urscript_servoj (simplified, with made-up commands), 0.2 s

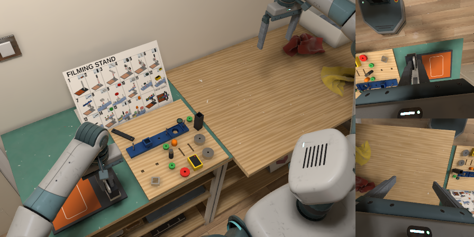R joints 123 40 -108 64 -70 104 -158, 682 -399 348, 0 0 -100, 0 100 0, 128. L joints 111 72 -98 123 101 -95 56, 466 394 171, 0 -1 -100, -9 100 -1, 18. Torso joints 621. Camera -92 431 1123, 57 -30 -76, -44 -90 2
right: servoj([2.1385, 0.7050, -1.8777, 1.1168, -1.2200, 1.8222, -2.7515])
right: rq_move(0)
left: servoj([1.9328, 1.2503, -1.7185, 2.1447, 1.7699, -1.6654, 0.9823])
left: rq_move(219)
set_torso([0.621])

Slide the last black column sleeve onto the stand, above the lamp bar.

right: servoj([2.1383, 0.7060, -1.8778, 1.1183, -1.2201, 1.8214, -2.7510])
left: servoj([1.9653, 1.2406, -1.7190, 2.1363, 1.7963, -1.6844, 0.9859])
